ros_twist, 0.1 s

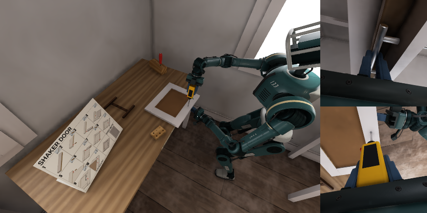R 540 39 982, 4 22 -97, -98 18 0, 42. L 526 -12 770, 86 -51 3, -3 1 100, 11. Base. Camera 509 856 1719, 20 -63 -75, -95 -32 2

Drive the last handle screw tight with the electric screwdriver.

right_twist: {linear: {x: -0.004, y: -0.006, z: -0.020}, angular: {x: 0.00, y: 0.00, z: 0.00}}
right_gripper: {position: 0.032}
left_twist: {linear: {x: 0.001, y: -0.001, z: 0.005}, angular: {x: 0.00, y: 0.00, z: 0.00}}
left_gripper: {position: 0.000}
cmd_vel: {linear: {x: 0.000, y: 0.000}, angular: {z: 0.00}}
